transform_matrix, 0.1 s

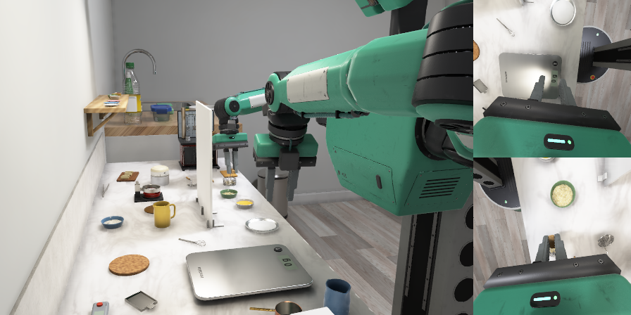R 314 -464 59, -1 26 -96, 100 1 -1, 11. L 371 76 157, -3 -25 -97, -99 17 -1, 30. Base. Camera 663 759 405, -28 -93 -23, -96 28 1
right matrix: -0.008 1.000 -0.011 0.314 0.965 0.011 0.263 -0.464 0.263 -0.008 -0.965 0.059; gripper: 0.011
left matrix: -0.169 -0.985 -0.033 0.371 -0.953 0.172 -0.250 0.076 0.252 -0.010 -0.968 0.157; gripper: 0.030
base: 0.000 0.000 0.000

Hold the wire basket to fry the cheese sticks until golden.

right matrix: -0.008 1.000 -0.011 0.314 0.965 0.011 0.263 -0.464 0.263 -0.009 -0.965 0.059; gripper: 0.008
left matrix: -0.169 -0.985 -0.033 0.371 -0.953 0.172 -0.250 0.076 0.252 -0.011 -0.968 0.157
